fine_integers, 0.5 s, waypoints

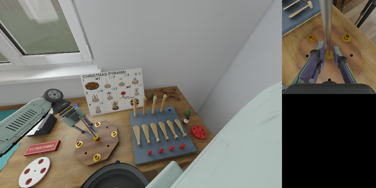R 559 39 109, -57 -31 -76, -46 89 -2, 20. Base. Head -35 43. Camera 224 -47 598, 60 -42 -68, -57 -82 0
55878,3924,10906,5707,-23824,2355,1997,0,0,0,-6046,7505

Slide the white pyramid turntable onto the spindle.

59635,9254,13300,6421,-23704,2676,2000,-5,21,0,-6046,7505
